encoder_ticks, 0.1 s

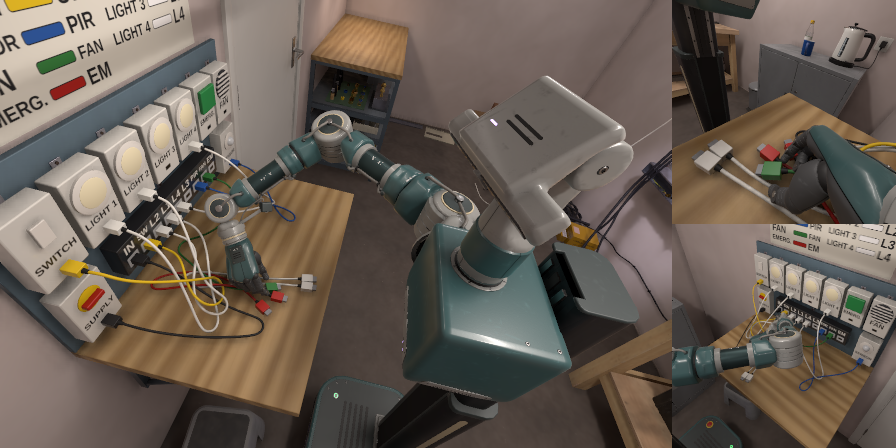R joints 92 42 -119 87 -39 75 103, 416 -126 26, -42 -11 -90, -35 94 5, 20, tips 15 23 125, 15 71 125, 7 44 75, -10 40 66, -21 39 59. Torso joints 697. Base. Camera 253 312 738, 3 -71 -71, -97 -19 15
3098,2524,694,3040,1610,2897,3220,20,15,23,125,15,71,125,7,44,75,-10,40,66,-21,39,59,697,0,0,2048

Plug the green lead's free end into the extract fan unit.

3092,2547,698,3051,1620,2872,3229,20,15,23,125,15,71,125,7,44,75,-10,40,66,-22,39,60,697,0,0,2048
